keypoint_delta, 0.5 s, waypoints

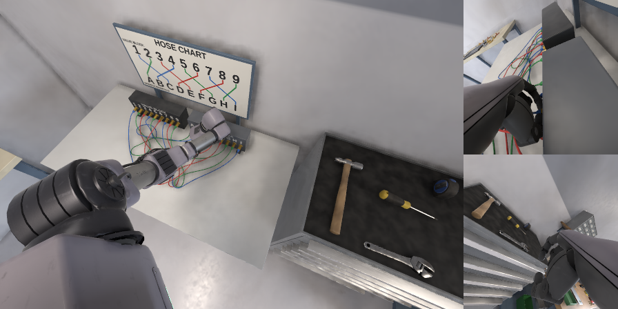R 370 600 -206, 49 87 11, 65 -44 62, 12, tips 16 27 109, 23 66 110, 5 44 74, -11 40 66, -27 37 59. L -156 854 545, 13 99 8, 99 -13 0, 0, tips 13 -37 107, 22 -55 109, 5 -45 63, -12 -43 55, -28 -40 51. Base. Head 59 62. Camera 895, 0 88 47, 100 0 0

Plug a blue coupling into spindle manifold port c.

R501500502497501497503497503t500500500i501500500r500500500l500500499 L508497512501499501501499501t506481490i499519487m500500500r500500500l500500500 B500500500 E499500
